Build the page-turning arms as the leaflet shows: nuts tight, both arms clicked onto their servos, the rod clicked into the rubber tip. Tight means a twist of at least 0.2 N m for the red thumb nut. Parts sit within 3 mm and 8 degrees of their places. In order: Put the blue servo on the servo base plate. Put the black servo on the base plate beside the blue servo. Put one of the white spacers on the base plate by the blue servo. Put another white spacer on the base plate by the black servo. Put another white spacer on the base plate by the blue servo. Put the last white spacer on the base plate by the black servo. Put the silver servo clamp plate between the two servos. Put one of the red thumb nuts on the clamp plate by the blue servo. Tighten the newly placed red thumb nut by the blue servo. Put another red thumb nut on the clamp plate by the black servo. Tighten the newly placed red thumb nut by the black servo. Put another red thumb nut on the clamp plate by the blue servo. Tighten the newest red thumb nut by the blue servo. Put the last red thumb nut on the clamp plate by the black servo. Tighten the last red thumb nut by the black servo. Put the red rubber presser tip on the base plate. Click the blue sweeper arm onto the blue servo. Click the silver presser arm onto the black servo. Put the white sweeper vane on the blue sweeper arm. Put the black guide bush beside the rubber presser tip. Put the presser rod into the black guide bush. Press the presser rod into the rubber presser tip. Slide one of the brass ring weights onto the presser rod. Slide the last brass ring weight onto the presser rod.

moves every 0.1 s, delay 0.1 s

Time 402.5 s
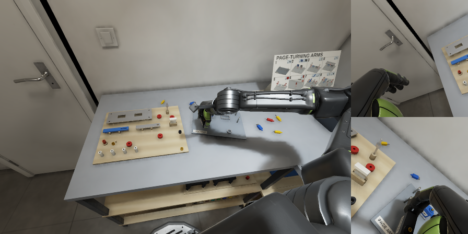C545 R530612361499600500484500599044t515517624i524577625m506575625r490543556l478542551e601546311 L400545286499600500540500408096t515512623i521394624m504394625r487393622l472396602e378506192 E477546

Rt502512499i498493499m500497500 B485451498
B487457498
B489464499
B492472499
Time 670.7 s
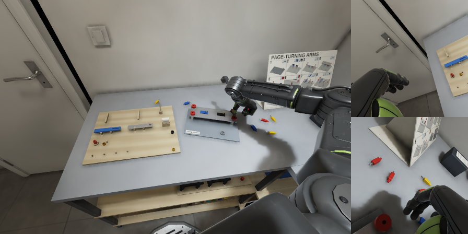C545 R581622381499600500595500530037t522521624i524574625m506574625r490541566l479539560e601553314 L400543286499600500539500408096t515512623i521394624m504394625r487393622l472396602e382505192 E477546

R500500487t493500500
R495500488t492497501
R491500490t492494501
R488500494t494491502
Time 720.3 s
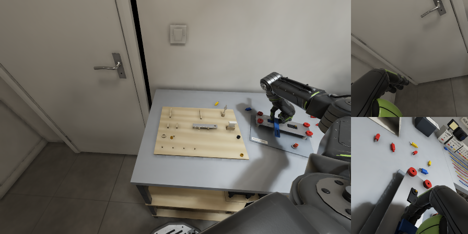C545 R624622374500600497592499460013t516531624i524560626m506560625r490543556l478542551e605558312 L400544287499600500540500408096t515512623i521394624m504394625r487393622l472396602e382506193 E477546

R499510499
R499511499
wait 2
R500504499t503529488i496483493
R500499499t502526490i497485494m500486494
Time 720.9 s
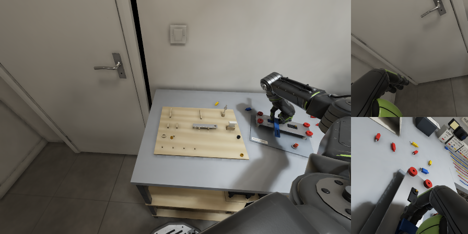C545 R624623374500600497592499460013t516532624i525560626m505561625r490543556l478542551e605558312 L400544287499600500539500408096t515512623i521394624m504394625r487393622l472396602e383506193 E477546

R500497500t502525491m500487495
R499496499499500499500t502524491i498486495m501488495
R499496499t502523491i497487495m501489495
R499496499t502523492
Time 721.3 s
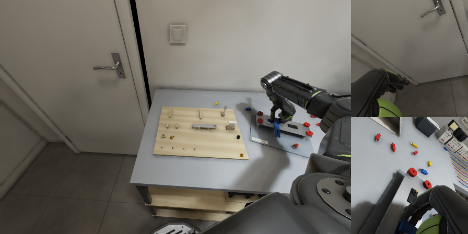C545 R623622373500600495592498461014t515531624i525560626m506561625r490543556l478542551e604558311 L400543286499600500539500408096t515512623i521394624m504394625r487393622l472396602e382505192 E477546

Rt502522492
Ri498488496
hold
Rt502521493
Rt501516495i499491497m499492497
Rt500506499i500497499m499497499
Rt500499500i500501500m500501500
Rt500497500i499503500m500503500
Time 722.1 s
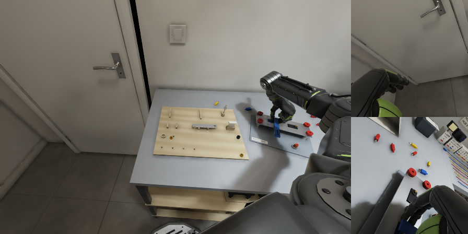C545 R623622373500600495592498461015t516531625i524561626m507561626r490543556l478542551e604558311 L400544286499600500540500408096t515512623i521394624m504394625r487393622l472396602e382506192 E477546

Rt500495500i500505500m501505500
Rt500492499i500510499m500509499r500500503l501498502
Rt500495499i500507499m500506499r500499504l501497503
R500499499t500498500m499503500r500498507l500498505
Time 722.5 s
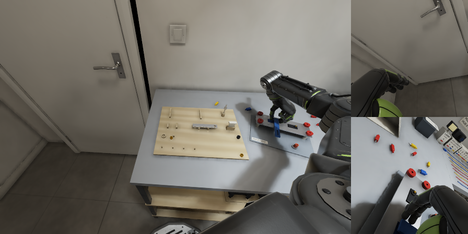C545 R623621373500600495592498461026t516525625i524567626m507567626r490542556l478541551e605557311 L400544286499600500540500408096t515512623i521394624m504394625r487393622l472396602e382506193 E477546

R500497499i499500500r500500504l500499504
R499489499i500499500r500500504
R499481499r500500502l501500502
R500485499r500500502l501500502
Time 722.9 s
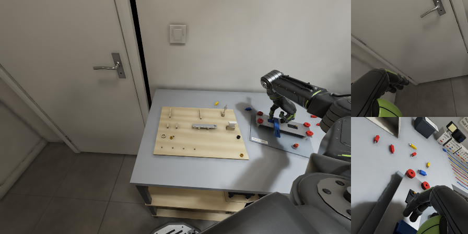C545 R623620373500600495592498461032t515523624i523570625m506570626r490541563l478539557e605557310 L400544286499600500539500408096t515512623i521394624m504394625r487393622l472396602e382505193 E477546

Rr500500502
R499499499l500500502
Rr500499501
Rr500499501
hold
